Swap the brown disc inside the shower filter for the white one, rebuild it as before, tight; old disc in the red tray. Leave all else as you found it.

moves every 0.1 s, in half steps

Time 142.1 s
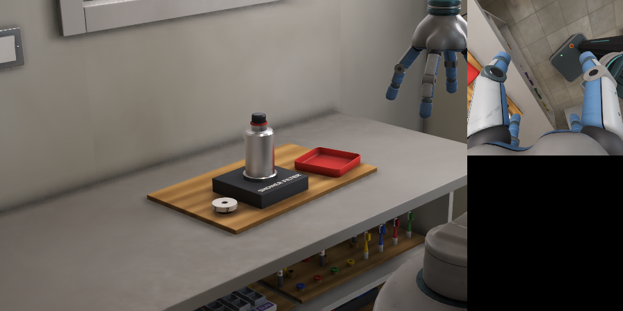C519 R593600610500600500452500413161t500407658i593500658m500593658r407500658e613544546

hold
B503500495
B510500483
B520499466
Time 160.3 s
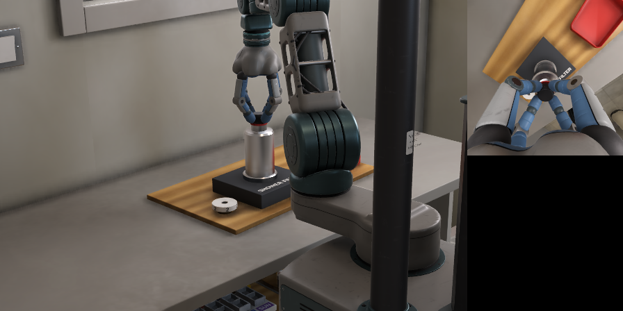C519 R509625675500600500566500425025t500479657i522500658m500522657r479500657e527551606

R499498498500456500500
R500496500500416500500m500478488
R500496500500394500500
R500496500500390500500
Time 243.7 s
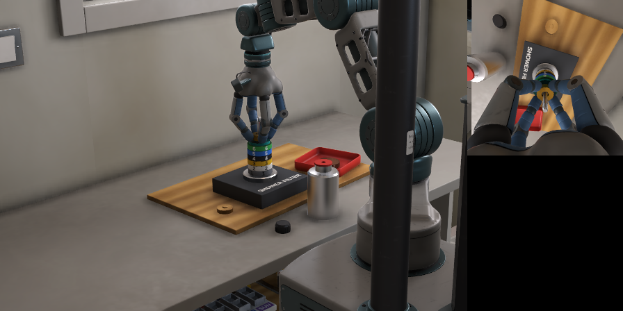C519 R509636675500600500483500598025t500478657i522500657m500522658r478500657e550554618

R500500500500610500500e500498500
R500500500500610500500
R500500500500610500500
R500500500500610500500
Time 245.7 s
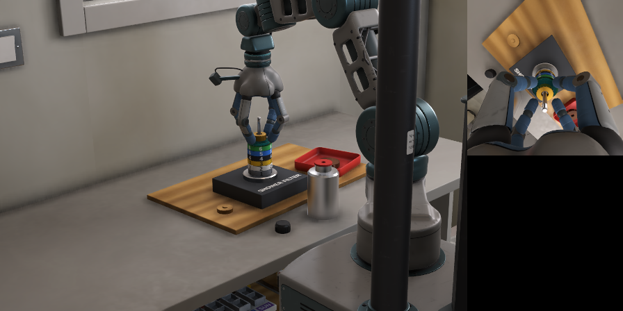C519 R509636675500600500551500586047t500467657i533500657m500533657r467500657e549554618

R500500500500392500500
R502500499500392500500
R500500500500390500500
R500500500500390500500
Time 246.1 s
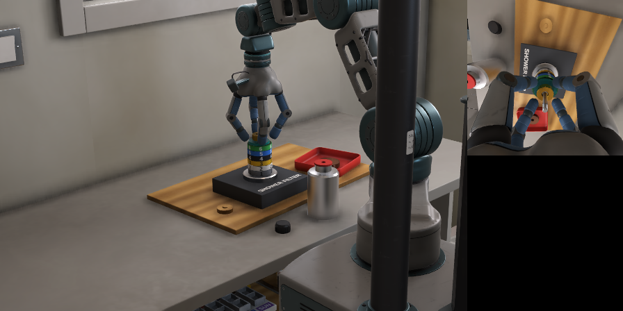C519 R509636675500600500475500597047t500467657i533500657m500533657r467500657e550555618

R500500500500390500500e509510505
R500498500500392500500
R500500500500392500500
R498500501500392500500
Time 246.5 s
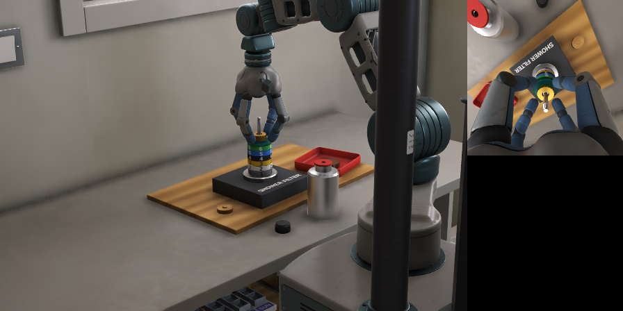C519 R509636675500600500413500550047t500467657i533500657m500533657r467500657e551556619

R500500500500390500500
R502498499500390500500
R500500500500392500500
R497500499500392500500
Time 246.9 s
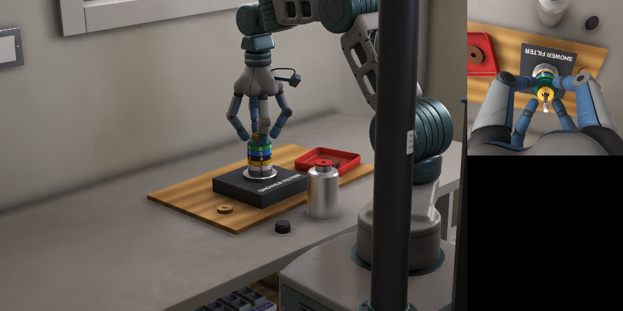C519 R509636675500600500403500474047t500467657i533500657m500533657r467500657e552557619

R499500498500390500500
R502500499500390500500e507510501
R501500502502392499500
R500500500502392499500
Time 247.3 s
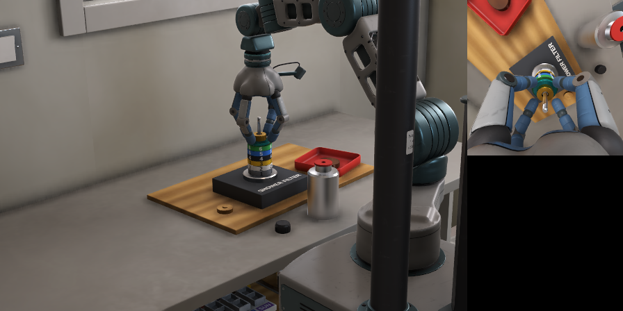C519 R509636675500600500451500413047t500467657i533500657m500533657r467500657e552558619

R497500499500396500500t500505500i495500500m500494500r505500500
R500500500500420500500t500511500i489500500m500488500r511500500
R503500501500450500500t500511500i489500500m500488500r511500500
R500498500500478500500t500503501i498500500m500498500r502500500
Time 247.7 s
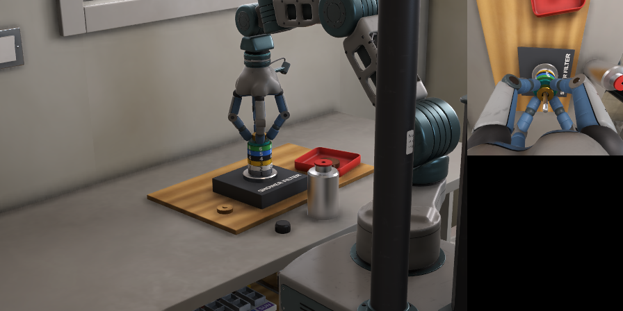C519 R509636675500600500507500400028t500477657i524500657m500524658r476500657e552559619

Rt500502499i494500498m500494497r506500498
R500500500t500508495i486500493m500485492r513500493
Ri485500493m500484492r514500493
Rm500486493
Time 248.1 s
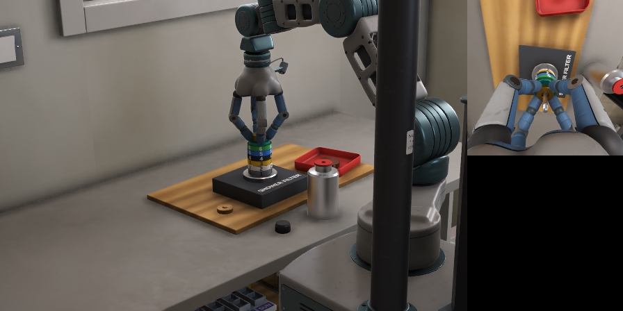C519 R509636675500600500509500400025t500478656i522500656m500522657r478500656e552559619

R500498500500524500500
R500498500500566500500
R500498500500596500500
R500498500500608500500t500508496i485500492m500484492r514500493e502500499
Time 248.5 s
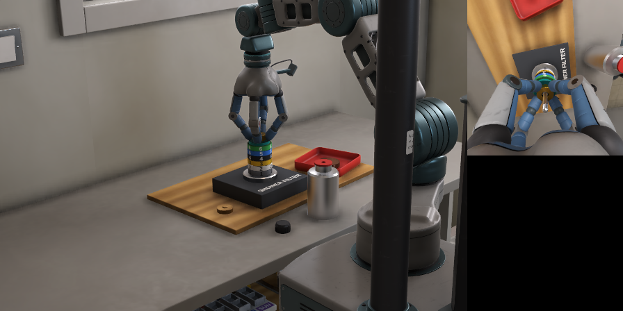C519 R509636675500600500470500405025t500478656i522500656m500522656r478500656e552558619

R500498500500610500500t500509496i483500491m500482491r516500492
R500498500502610499500t500510495i481500490m500480490r518500490
R500498500500608500500
R500498500500608500500
